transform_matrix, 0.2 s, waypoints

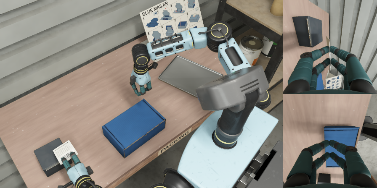R 508 -164 196, -1 0 -100, -99 14 1, 0, tips 18 -8 130, 19 5 131, -19 7 130, -19 -7 130. L 503 264 171, 94 -22 -27, 26 -6 96, 0, tips 19 5 130, 19 -7 129, -19 -4 130, -19 8 130. Base. Camera -43 454 1193, 42 -47 -78, -75 -67 0
right matrix: -0.144 -0.990 -0.005 0.508 -0.990 0.144 0.000 -0.164 0.001 0.005 -1.000 0.196; gripper: 0.000; thumb: 0.018 -0.008 0.130; index: 0.019 0.005 0.131; middle: -0.019 0.007 0.130; ring: -0.019 -0.007 0.130
left matrix: 0.229 0.264 0.937 0.503 0.973 -0.062 -0.221 0.264 -0.001 0.963 -0.271 0.171; gripper: 0.000; thumb: 0.019 0.005 0.130; index: 0.019 -0.007 0.129; middle: -0.019 -0.004 0.130; ring: -0.019 0.008 0.130
base: 0.000 0.000 0.000

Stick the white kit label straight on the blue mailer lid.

right matrix: -0.130 -0.992 -0.004 0.508 -0.991 0.130 -0.005 -0.164 0.006 0.003 -1.000 0.195; thumb: 0.018 -0.007 0.130; index: 0.019 0.002 0.129; middle: -0.019 0.003 0.129; ring: -0.019 -0.002 0.129
left matrix: 0.238 0.262 0.935 0.492 0.971 -0.067 -0.228 0.201 0.002 0.963 -0.270 0.181; thumb: 0.019 -0.002 0.127; index: 0.019 0.002 0.125; middle: -0.019 0.008 0.125; ring: -0.019 -0.003 0.124
